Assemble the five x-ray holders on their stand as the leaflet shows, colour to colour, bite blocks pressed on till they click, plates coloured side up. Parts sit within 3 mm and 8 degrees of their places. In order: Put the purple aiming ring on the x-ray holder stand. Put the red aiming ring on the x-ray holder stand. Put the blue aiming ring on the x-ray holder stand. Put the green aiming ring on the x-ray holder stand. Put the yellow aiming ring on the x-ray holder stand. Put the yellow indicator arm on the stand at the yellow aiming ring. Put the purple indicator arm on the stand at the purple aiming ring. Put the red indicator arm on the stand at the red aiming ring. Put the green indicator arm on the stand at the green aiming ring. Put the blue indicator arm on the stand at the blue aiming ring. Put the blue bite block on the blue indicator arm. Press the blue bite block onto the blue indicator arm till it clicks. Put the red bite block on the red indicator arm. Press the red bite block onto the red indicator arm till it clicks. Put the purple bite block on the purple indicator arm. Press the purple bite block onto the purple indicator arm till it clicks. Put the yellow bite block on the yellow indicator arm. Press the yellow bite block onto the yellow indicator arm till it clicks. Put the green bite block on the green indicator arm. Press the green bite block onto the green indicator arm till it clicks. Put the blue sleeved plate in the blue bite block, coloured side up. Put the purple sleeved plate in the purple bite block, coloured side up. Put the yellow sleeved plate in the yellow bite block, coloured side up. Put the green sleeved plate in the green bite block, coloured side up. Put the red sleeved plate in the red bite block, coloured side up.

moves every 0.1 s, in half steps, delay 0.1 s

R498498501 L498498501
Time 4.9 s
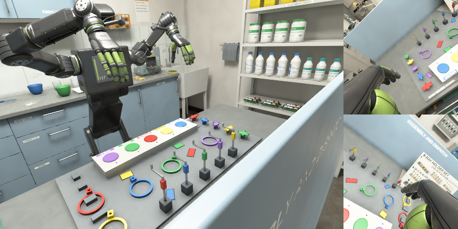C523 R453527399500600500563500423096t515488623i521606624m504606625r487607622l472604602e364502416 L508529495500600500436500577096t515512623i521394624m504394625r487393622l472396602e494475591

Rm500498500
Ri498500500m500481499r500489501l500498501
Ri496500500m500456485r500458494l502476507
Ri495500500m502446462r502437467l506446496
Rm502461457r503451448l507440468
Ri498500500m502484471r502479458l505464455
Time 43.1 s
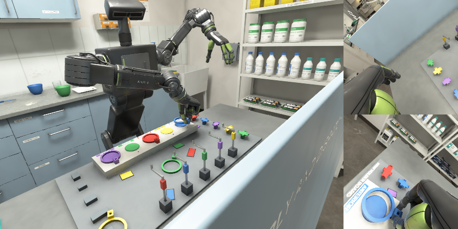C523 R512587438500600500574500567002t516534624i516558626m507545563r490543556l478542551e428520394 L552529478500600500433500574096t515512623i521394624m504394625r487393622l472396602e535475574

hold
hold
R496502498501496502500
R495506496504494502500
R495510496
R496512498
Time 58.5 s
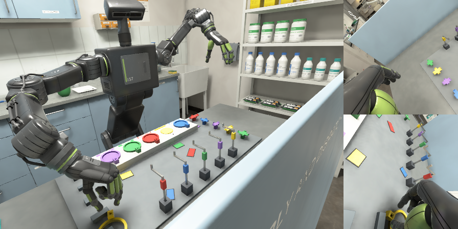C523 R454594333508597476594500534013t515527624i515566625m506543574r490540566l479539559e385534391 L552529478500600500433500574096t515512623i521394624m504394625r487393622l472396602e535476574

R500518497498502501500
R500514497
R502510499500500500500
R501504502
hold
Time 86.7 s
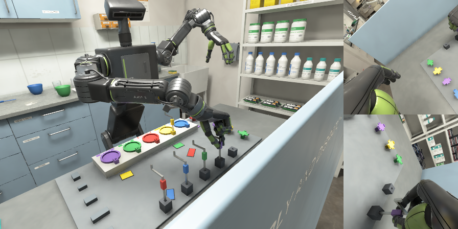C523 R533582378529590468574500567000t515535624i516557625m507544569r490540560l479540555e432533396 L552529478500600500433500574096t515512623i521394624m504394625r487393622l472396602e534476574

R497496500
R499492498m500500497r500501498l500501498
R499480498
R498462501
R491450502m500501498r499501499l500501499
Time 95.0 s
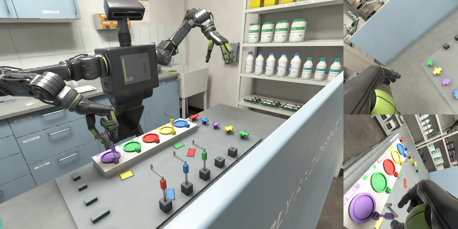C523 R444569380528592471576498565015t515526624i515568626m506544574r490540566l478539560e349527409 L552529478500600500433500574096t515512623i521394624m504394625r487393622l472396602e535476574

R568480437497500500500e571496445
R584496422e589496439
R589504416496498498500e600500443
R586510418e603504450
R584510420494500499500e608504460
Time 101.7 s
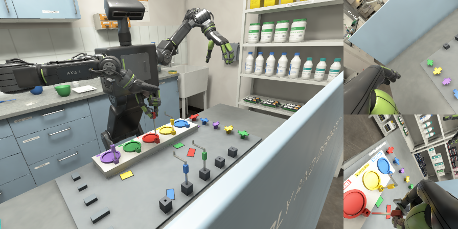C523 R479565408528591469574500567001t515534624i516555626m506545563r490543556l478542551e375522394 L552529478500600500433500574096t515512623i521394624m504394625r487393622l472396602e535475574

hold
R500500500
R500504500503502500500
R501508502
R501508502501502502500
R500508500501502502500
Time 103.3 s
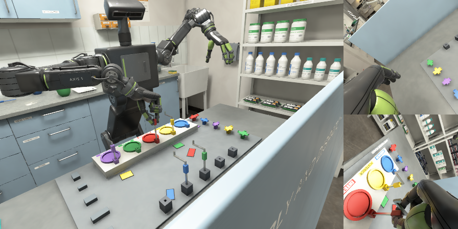C523 R479573408526592470576500565001t515534624i516555626m506545563r490543556l478542551e376524393 L552529478500600500433500574096t515512623i521394624m504394625r487393622l472396602e535475574

R500508503
R498508501
R498508501
R498510501
R497510502
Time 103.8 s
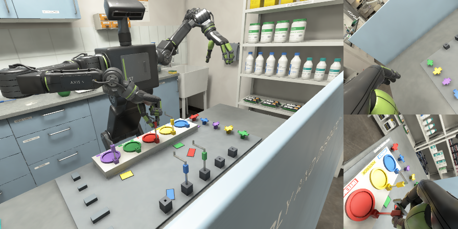C523 R479576408526592470576500565001t515534624i516555626m506545563r490543556l478542551e376525393 L552529478500600500433500574096t515512623i521394624m504394625r487393622l472396602e535475574

R498508501
R498508501
R498508501t503515496
R498508501
R498508501
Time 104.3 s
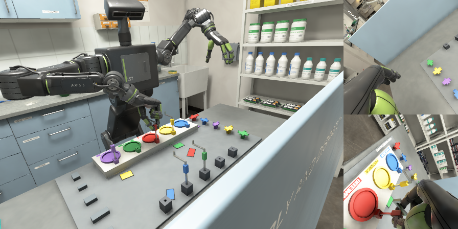C523 R479579408526592470576500565001t515534624i516555626m506545563r490543556l478542551e376527393 L552529478500600500433500574096t515512623i521394624m504394625r487393622l472396602e535475574

R500508503
R500506503
hold
R498498501
hold
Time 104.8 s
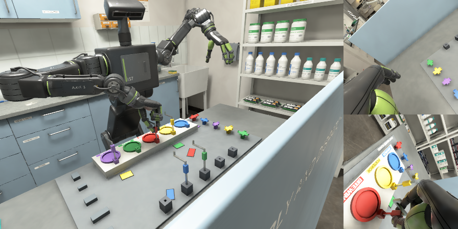C523 R479580408526592470576500565001t516534625i516555626m506545563r490543556l478542551e376527393 L552529478500600500433500574096t515512623i521394624m504394625r487393622l472396602e535475574

Rt502511496i502489496
Rt501504499i501496499
Rt500499500i500501500
Rt500497500i499503500
Rt500495500i499505500
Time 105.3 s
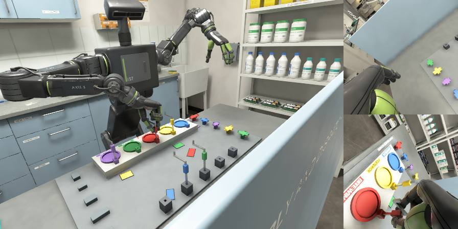C523 R479580408526592470576500565005t515532625i516557626m506545563r490543556l478542551e376527393 L552529478500600500433500574096t515512623i521394624m504394625r487393622l472396602e535475574

Rt500492500i499510499m500498503r500498503l501498503
Rt500497500i499508500m500499504r500499503l500499503
Ri499504500m500499507r500498506l500499504
Rt500502500m500500506r500499504l500499502
Rm500501504l500500502
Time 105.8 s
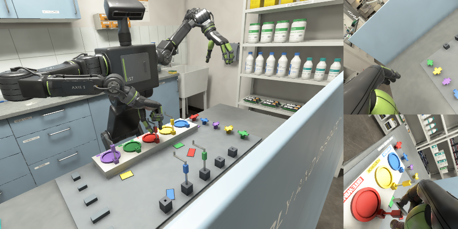C523 R479580408526592470576500565013t515527625i515566626m507543570r490541562l478540555e376527393 L552529478500600500433500574096t515512623i521394624m504394625r487393622l472396602e535475574

Rm500500502r500500502l501498503
Rm500500502r500500502
Rr500500502l501499503
R497496502t500498500i500502500m500500502r500500502
R493480508
R489464511
R487456515e488480504
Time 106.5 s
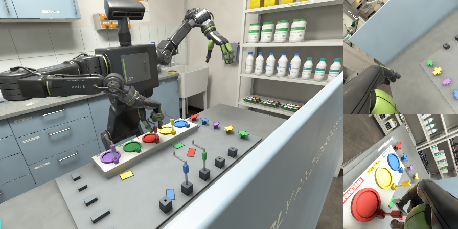C523 R478578409526592470576500565014t515526625i515568626m507543574r490541565l479539559e375526394 L552529478500600500433500574096t515512623i521394624m504394625r487393622l472396602e535475574

R490454513e492480503
R504450495e504482499
R524450472e522484493
R550460444499498498500e543484487
R570478423
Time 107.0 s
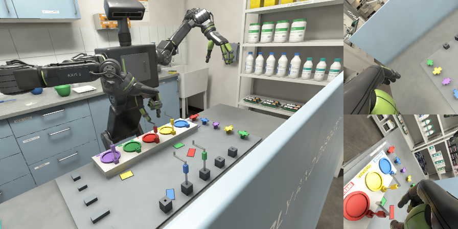C523 R481565407526592470576499565015t515526625i515568626m507543574r490541565l479539559e379521393 L552529478500600500433500574096t515512623i521394624m504394625r487393622l472396602e535475574

R578496414499498498500
R578504412498498497500
R574514412495500496500
R574518415495500496500e579512494
R568520422
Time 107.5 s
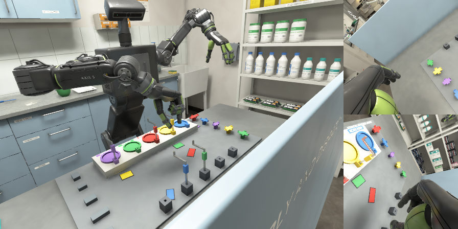C523 R502566383528591469575499566015t515526625i515568626m507543574r490541565l479539559e400524389 L552529478500600500433500574096t515512623i521394624m504394625r487393622l472396602e534476574

R560520431498500497500
R545520450
R529516465496500498500
R512508483
hold
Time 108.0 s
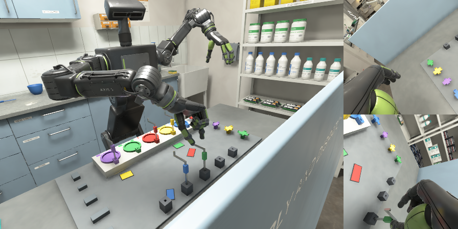C523 R515572368530590468574500567015t515526625i515568626m507543574r490541565l479539559e414528390 L552529478500600500433500574096t515512623i521394624m504394625r487393622l472396602e534475574

hold
hold
hold
hold
R505512494501500502500
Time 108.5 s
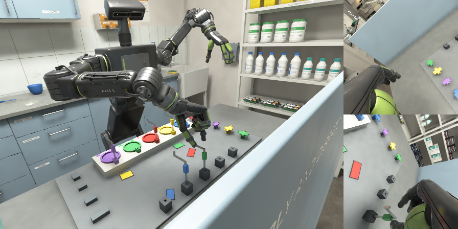C523 R515572368530590467575500567015t515526625i515568626m507543574r490541565l479539559e414528390 L552529478500600500433500574096t515512623i521394624m504394625r487393622l472396602e534475574

R511526489502500503500
R513530490
R510526490501500502500
R505524491
R505520494
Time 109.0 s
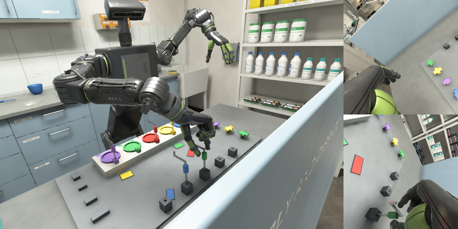C523 R518579365528591469574500567015t515526625i515568626m507543574r490541565l479539559e420532392 L552529478500600500433500574096t515512623i521394624m504394625r487393622l472396602e534475574

R502514496
R502510499
Re508500501
hold
R497496500
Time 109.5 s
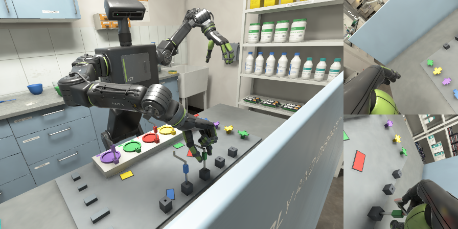C523 R519582364528591469574500567015t515526625i515568626m507543574r490541565l479539559e422533392 L552529478500600500433500574096t515512623i521394624m504394625r487393622l472396602e534475574

hold
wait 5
Rt500506500i500494500
hold
Rt500506500i501493500
Rt500505500i501493500
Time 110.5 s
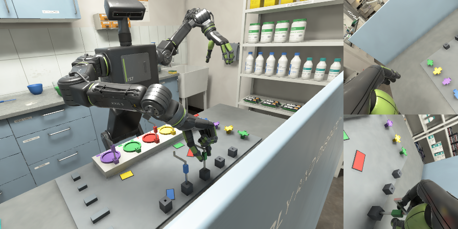C523 R519582364528591469574500567006t515531625i515562626m507543574r490541565l479539559e422533392 L552529478500600500433500574096t515512623i521394624m504394625r487393622l472396602e534475574

Rt500505500i501494500
Rt500505500i501493500
Rt500504499i500495499
R497498500t500509497i501490496m500500498r500500499l500501499
Rt501514495i502486494m500500497r500500497l500500497
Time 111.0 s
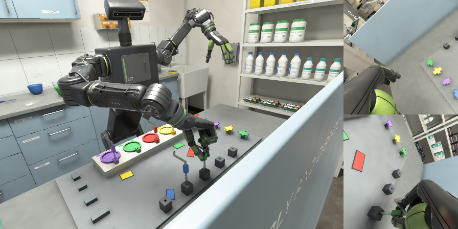C523 R519582364528591469574500567001t515534625i516557626m507543574r490541565l479539559e422533392 L552529478500600500433500574096t515512623i521394624m504394625r487393622l472396602e534475574

Rt502516494i503485494m500500497l501500497
Rt502517494i503484494m500500497r500500497l501500497
Rm500500497r500500497
Rt501515495m500500497l500500498
Rm500500497r500500497l500500498
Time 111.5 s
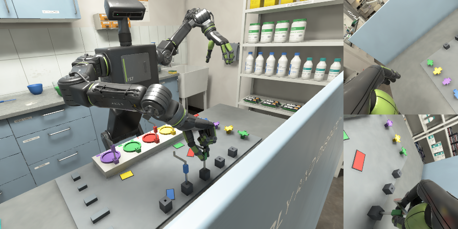C523 R519582364528591469574500567000t515535624i517557626m507544568r490541560l479539555e422533392 L552529478500600500433500574096t515512623i521394624m504394625r487393622l472396602e534475574

hold
R498496501m500500497r500501497l500501498
R498492501
R501480502m500500497l500501498
R500464503m500501498r499501499l500501499
R495454504
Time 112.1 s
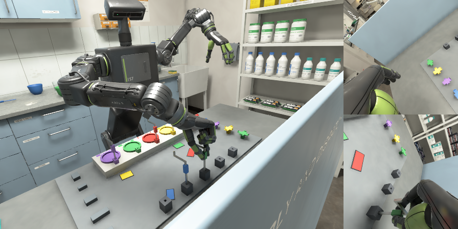C523 R519579364528591469574500567000t515535624i517557626m507544564r490541557l479540552e422531392 L552529478500600500433500574096t515512623i521394624m504394625r487393622l472396602e534475574

R491452505e495472496
R473454514
R442460530
R415468543
R400476550e388486493
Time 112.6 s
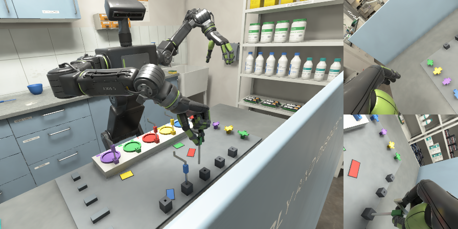C523 R511568368528591468575500567000t515535624i517557626m507545563r490542557l478541551e408526389 L552529478500600500433500574096t515512623i521394624m504394625r487393622l472396602e534476574

R395484554t503516495r500501499l500501499e386486503
R394488556
R393494558
R394492556
R399496553
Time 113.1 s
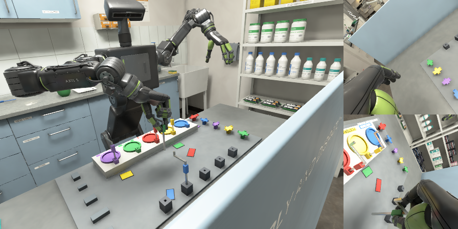C523 R483565383528590468575500567000t515535624i517557626m507545563r490543556l478542551e377524393 L552529478500600500433500574096t515512623i521394624m504394625r487393622l472396602e534476574

R408500548
R425502540500498500500
R445504530e449498529
R466504519
R486502508
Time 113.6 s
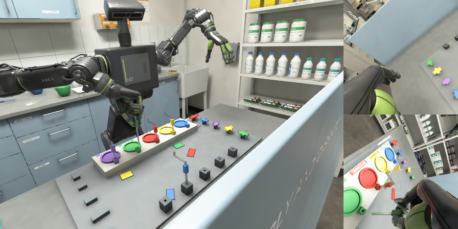C523 R463565393529590468574500567000t515535625i517557626m507545563r490543556l478542551e359525401 L552529478500600500433500574096t515512623i521394624m504394625r487393622l472396602e535475574

hold
hold
hold
hold
hold
R500500503503502500500
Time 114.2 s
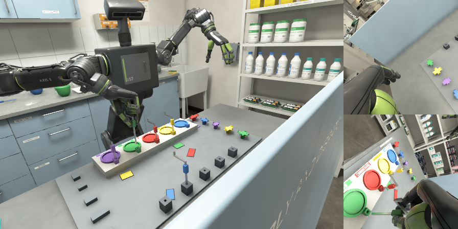C523 R462566393529590468574500567000t515535625i517557626m507545563r490543556l478542551e359525401 L552529478500600500433500574096t515512623i521394624m504394625r487393622l472396602e535475574

R501502502
R501506502504502499500
R500506503504504499500
R498506501
R500506503502502499500
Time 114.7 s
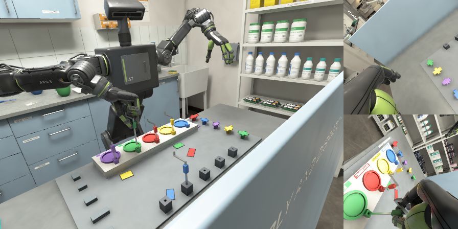C523 R462567393528591471576498565000t515535625i517557626m507545563r490543556l478542551e359525401 L552529478500600500433500574096t515512623i521394624m504394625r487393622l472396602e535475574

R500508503502502499500
R500508503
R498508501
R498508501
R498508501
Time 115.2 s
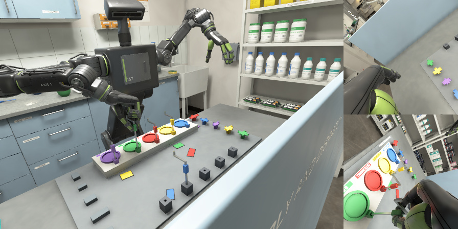C523 R462570393528592471576497564000t515535625i517557626m507545563r490543556l478542551e359526401 L552529478500600500433500574096t515512623i521394624m504394625r487393622l472396602e535475574

R500508503
R500510503t504516495
R500510503
R498510501
R498508501
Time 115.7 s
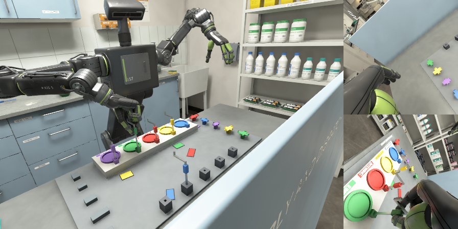C523 R463573393528592471576497564000t517535625i517557626m507545563r490543556l478542551e359527401 L552529478500600500433500574096t515512623i521394624m504394625r487393622l472396602e535475574

R498508501
R500510503
R500510503
R498496501
R498496501
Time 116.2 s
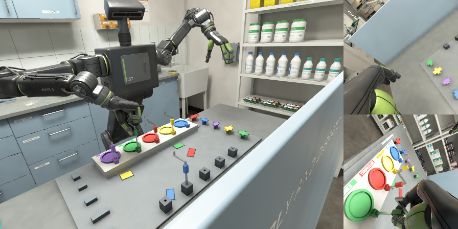C523 R462574394528591471576497564000t517535625i517557626m507545563r490543556l478542551e359527401 L552529478500600500433500574096t515512623i521394624m504394625r487393622l472396602e535475574

hold
hold
Rt501515495
hold
hold
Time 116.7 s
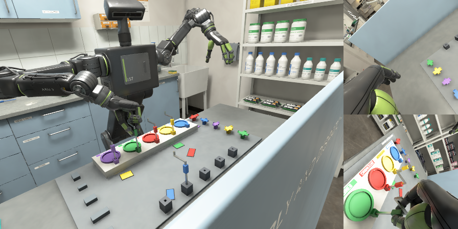C523 R463574393528592471576497564000t516535625i517557626m507545563r490543556l478542551e359527401 L552529478500600500433500574096t515512623i521394624m504394625r487393622l472396602e535475574

R498494501500498500500
R497492500500496500500
R497494500500494500500
R498498501500494500500
R498502501500494500500
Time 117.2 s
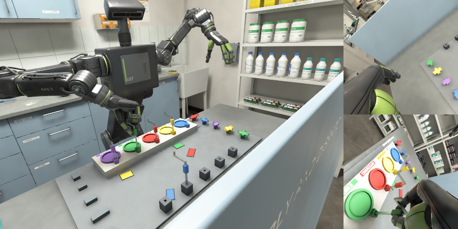C523 R462574393529592473574497567000t516535625i517557626m507545563r490543556l478542551e359527401 L552529478500600500433500574096t515512623i521394624m504394625r487393622l472396602e535475574

R499504498500496500500
R500506500500498500500
R498508501500498500500
R498508501
R498508501
